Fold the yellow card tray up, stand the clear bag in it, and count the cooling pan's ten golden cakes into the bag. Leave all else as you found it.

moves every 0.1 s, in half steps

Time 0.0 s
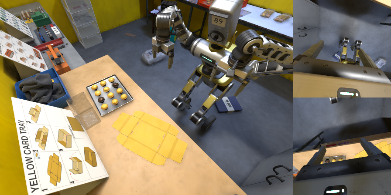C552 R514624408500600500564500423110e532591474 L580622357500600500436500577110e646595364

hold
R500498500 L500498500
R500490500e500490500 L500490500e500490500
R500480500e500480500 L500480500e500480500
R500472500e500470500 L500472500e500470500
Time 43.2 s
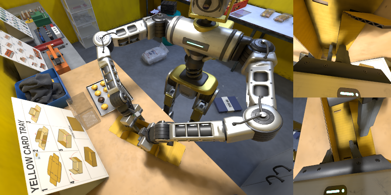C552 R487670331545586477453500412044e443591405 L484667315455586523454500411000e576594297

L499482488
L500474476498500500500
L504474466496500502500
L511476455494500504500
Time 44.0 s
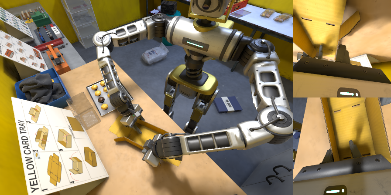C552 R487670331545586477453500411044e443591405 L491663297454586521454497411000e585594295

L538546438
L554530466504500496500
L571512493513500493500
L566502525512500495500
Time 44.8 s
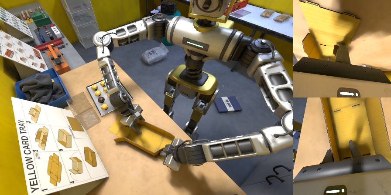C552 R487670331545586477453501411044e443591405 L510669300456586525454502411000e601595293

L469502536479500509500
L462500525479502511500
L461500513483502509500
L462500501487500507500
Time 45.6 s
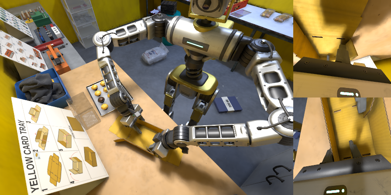C552 R487670331545586477453500411044e443591405 L497668305448585509454481413000e591593294

L498502496
R500516502 L514502505502500498500
L529504510506500496500
L540504505510500495500
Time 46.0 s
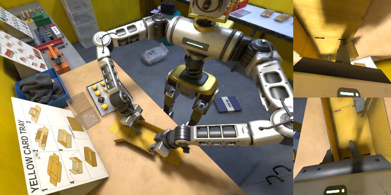C552 R487670331545586477453500411044e443591405 L500668306449585510454483413000e594592293

L544504495517498491500
L541504483523494488500
L542504477527490486500
L565502494525482490500e552494502
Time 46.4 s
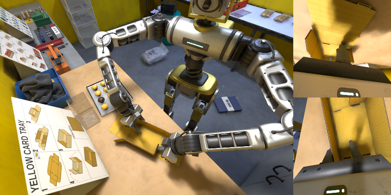C552 R487670331545586477453500411044e442591405 L509669303455587522458501409000e601594293

L591498518517476493500
L597498541512472495500
L584500560512472495500
L551502580512472495500
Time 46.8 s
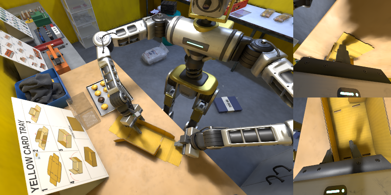C552 R487670331545586477454500411044e442591405 L529668311454586522477513404000e619590295

L516500587510472495500
L473502566512472495500
L444504534515470493500
L451504485517470493500e455502491
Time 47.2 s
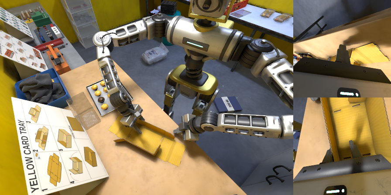C552 R487670331545586477453500411044e442591405 L526668325454586520499522402000e614592294

L474502446517472493500
L474500440517472493500
L459500455519472491500
R500516502 L450500475521472489500
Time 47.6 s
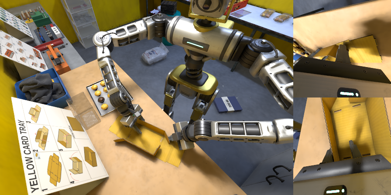C552 R487670331545586477453500412044e443591405 L519668315455587521521534408000e609592293

L449502490523470490500
L454502505523470490500
L461502517521472489500
L470502524517472491500
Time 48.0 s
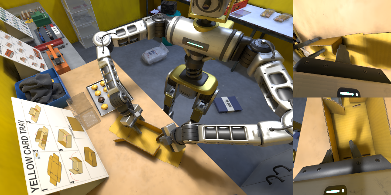C552 R487670331545586477453500412044e443591405 L509668316457587526544545422000e599594293

L478502527515470493500
L486502527513472493500e480490501
L492502526513472493500e488488499
L497502516513472493500e494494500
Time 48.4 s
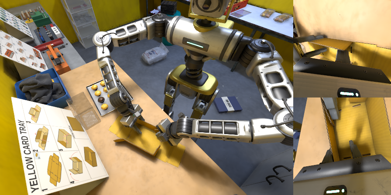C552 R487670331545586477453500411045e442591405 L506668322456586525562549439000e594592293

L502504506513472493500
L503504488512472495500
L508504470510474495500
L519504461506484496500
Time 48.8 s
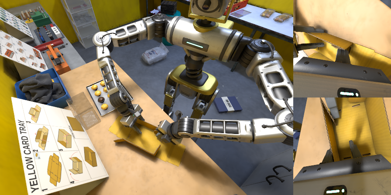C552 R487670331545586476454500411044e442592405 L507669320455586523575550458000e596592293

L529502464
L538502475
L543500481500500496500
L553490459493500485500
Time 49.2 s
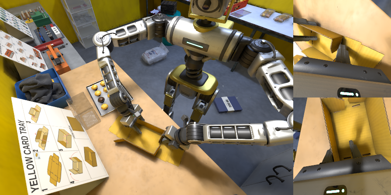C552 R487670331545586477454500411044e442592405 L515669314456587523577550460000e604592293

L561482434488500473500
L571488429484500467500e516460499
L579496435484500467500e516464501
L582500443484500467500
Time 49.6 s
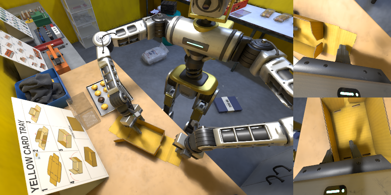C552 R487670331545586477453500411044e443591405 L530666300475596512585527455000e610585293

L575502455484500469500
L544502475489500479500
L515502491
hold
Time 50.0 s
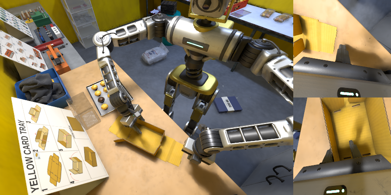C552 R487670331545586477453500411044e443591405 L540666294490599505588511454000e612582294

hold
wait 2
L498504500
hold
L498504500
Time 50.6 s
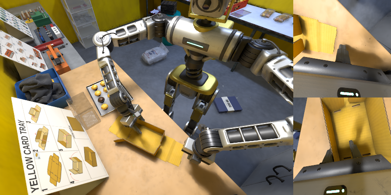C552 R487670331545586477453500411044e443591405 L540666294490599504588511454000e611582294

hold
hold
hold
L502514494495500488530
L505526492490500477500
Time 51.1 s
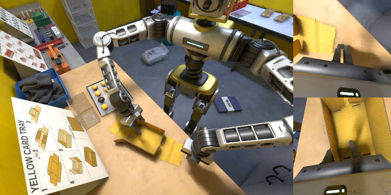C552 R487670331545586477453500411044e443591405 L541668293496600502589504454024e609582293

L500526496489500479500
L496520500493500487500
L490514503
L486506505500500498500
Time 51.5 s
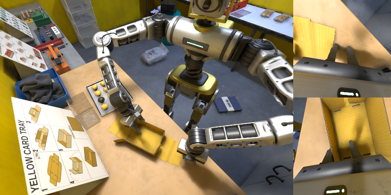C552 R487670331545586477453500411044e443591405 L540672294504600497588495454030e601583293

L486502505
L488502505
L488496505
L488490505
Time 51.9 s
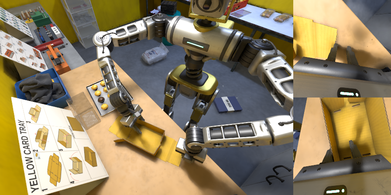C552 R487670331545586477453500412044e443591405 L539671294506600497589493454029e599583293

L486482505503500508500
L486478505507500515500
L483478507509502517500
L481478507509502519500
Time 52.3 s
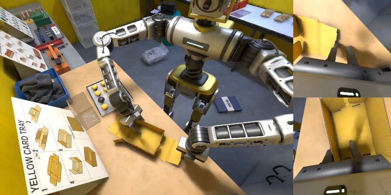C552 R487670331544587477453500412044e442591405 L538667295498600501589502454028e603582293

L477480510511502521500
L473484512511500519500e518496501
L469492514507500513500
L465500516
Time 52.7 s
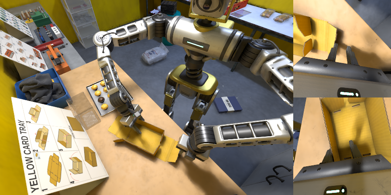C552 R487670331544587476453500412044e443591405 L533663297488599506588514455029e607581293

L461508519502502504500
L465510516504500504500
L469496514505500508500
L467482514505500512500
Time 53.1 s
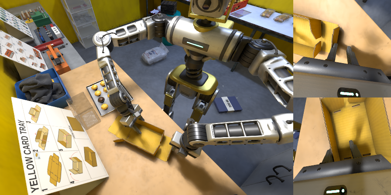C552 R487670331544586476453500412044e442591405 L526663301483598508587519455030e602582293

L467476516507500515500
L467478516509500517500
L465484518509502519500
L461488519509502519500
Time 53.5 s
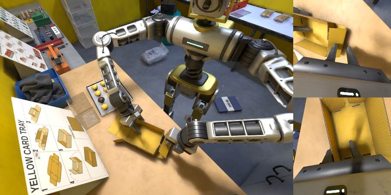C552 R487670331544586476453500412044e442591405 L519658304471595514584532456030e603583293

L457492519509500517500
L456498521509500515500
L461506517505500510500
L467510516500500506500
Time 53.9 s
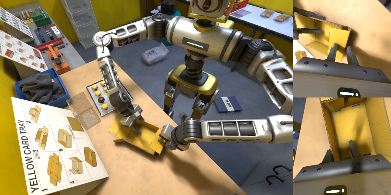C552 R487670331544586476453500412044e442591405 L510658309462591519580542458030e600586293

L469514514487500507500e474492500
L475514512475500510500
L487514509468498502500
L498516506467496490500
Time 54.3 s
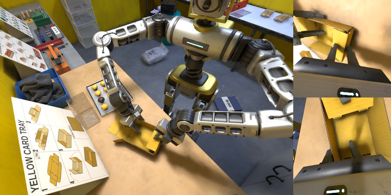C552 R487670331544586476453500412044e442591405 L506660312459591501579536451030e594583293

L502520506467494484500
L504520504467492484500
L506520502467492484500
L508518501469490484500
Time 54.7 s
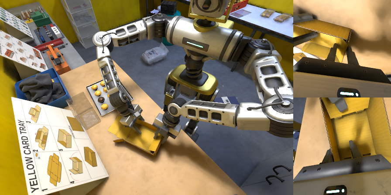C552 R487670331544586476453500412044e442591405 L507664313470592475585514449030e582581295

L510516497469488486500
L510514495471490488500e445498518
L510512495483494491500
hold
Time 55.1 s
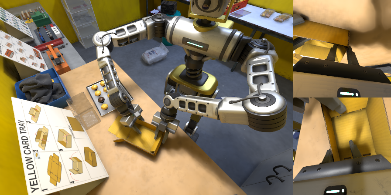C552 R487670331545586476453500412044e443591405 L508665313477588459588501453031e572581299

hold
hold
hold
hold
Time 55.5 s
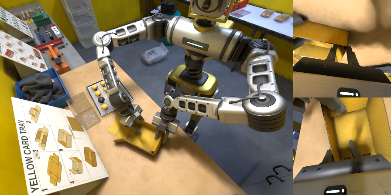C552 R487670331545586476453500412044e442591405 L508665313477588459588501453031e572581299

hold
hold
hold
hold
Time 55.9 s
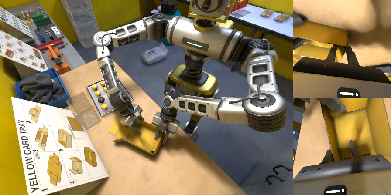C552 R487670331545586476453500412044e442591405 L508665313477588459588501453030e572581299

L502504496
hold
hold
R504514502 L502504496500496498477
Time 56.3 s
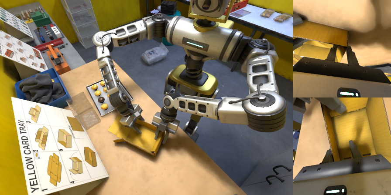C552 R487670331545586476453500412044e442591405 L508665313477588458588501453030e572581299

L500504496
R502514504
R502512504
hold
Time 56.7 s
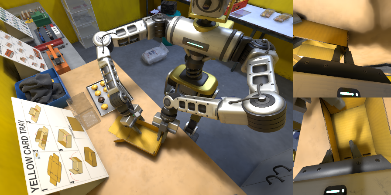C552 R487670330544586477453500412045e443591405 L509665313479588458589500455011e571581299

R502508504 L496502498500500500500
R502498504
R502484504
R502452498502498500500
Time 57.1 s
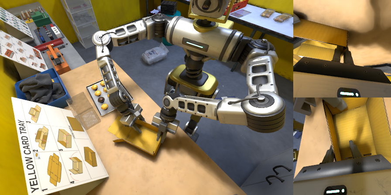C552 R487667331545587478454502411044e442590405 L508665313478588458589500455010e571581299

R499426488500496500500
R498426468500496504500
R496438444501498508500 L500502500
R498458416503500510500 L500504502
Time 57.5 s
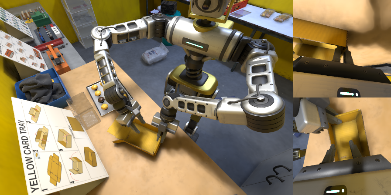C552 R486652322542589480455500410044e444583402 L508665312478588458589500455009e571581299

R505482402505500512500
R531496402501500514500e567492406
R556504412497500516500
R569514433497500514500
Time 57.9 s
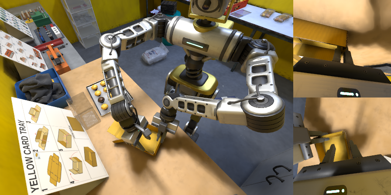C552 R494652302532593481456497410044e458582382 L508665312478588458589500455009e571581299

R565524454501502510500
R540530477502502506500
R513530493
R498530500 L500504500
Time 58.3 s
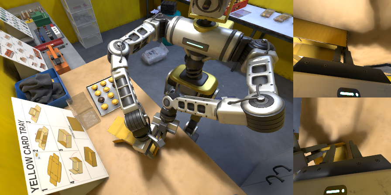C552 R502657297529594482455496411045e466584374 L508665312478588458589500455009e571581299

R496532502 L500506500
R494540502 L500508500
R494546504
R492550503 L500510500
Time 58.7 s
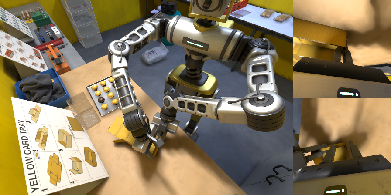C552 R502657297531593481455497411045e466586374 L509665312478588457589500455009e571581299

hold
R494552504
hold
hold
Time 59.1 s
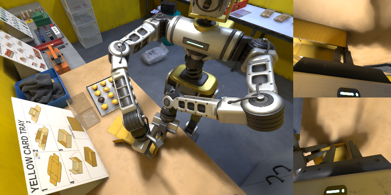C552 R502657297532593482455498411044e466586374 L509666312478588457589500455009e571581299

R492554503
hold
hold
hold
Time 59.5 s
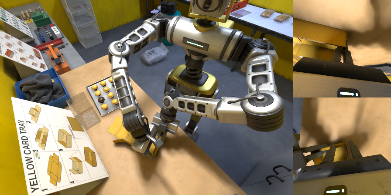C552 R501657297532593482455498411045e466587374 L509666312478588457589500455009e571581299

hold
hold
hold
hold
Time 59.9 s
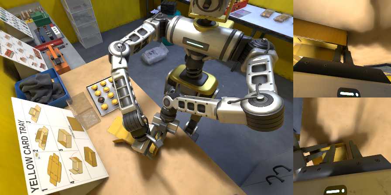C552 R501657297532593482455498411045e466587374 L509666312478588457589500455009e571582299

hold
hold
hold
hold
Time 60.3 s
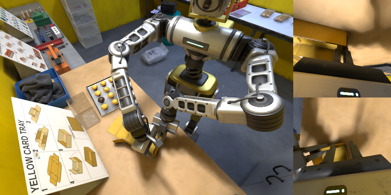C552 R501657297532593482455498411045e466587374 L509666312478588457589500455009e571582299

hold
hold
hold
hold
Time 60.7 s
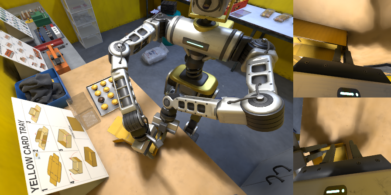C552 R501657297532593482455498411045e466587374 L509666312478588457589500455009e571582299

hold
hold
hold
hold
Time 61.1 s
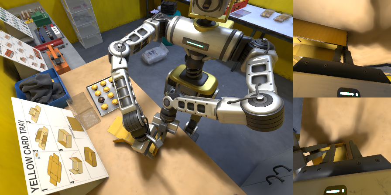C552 R501657297532593482455498411045e466587374 L509666312478588457589500455009e571582299

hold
R494552502
hold
hold
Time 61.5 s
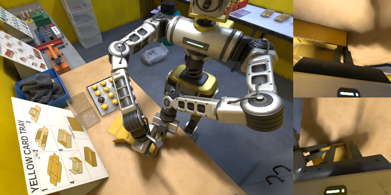C552 R501657297532593482455498411045e466587374 L509666312478588457589500455009e571582299

hold
hold
hold
hold
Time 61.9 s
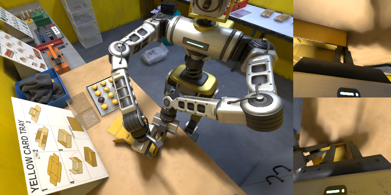C552 R501657297532593482455498411045e466587374 L509666312478588457589500455009e571582299

hold
hold
hold
hold
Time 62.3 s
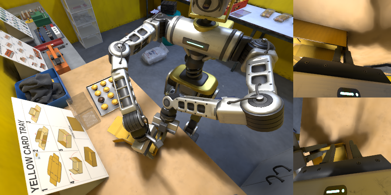C552 R501657297532593482455498411045e466587374 L509666312479588457589500455009e571582299

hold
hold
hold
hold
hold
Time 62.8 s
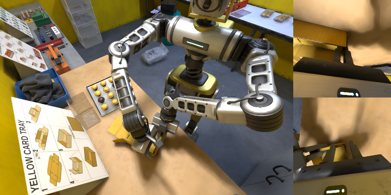C552 R501657297532593482455498411045e467587374 L509666312479588457589500455009e571582299

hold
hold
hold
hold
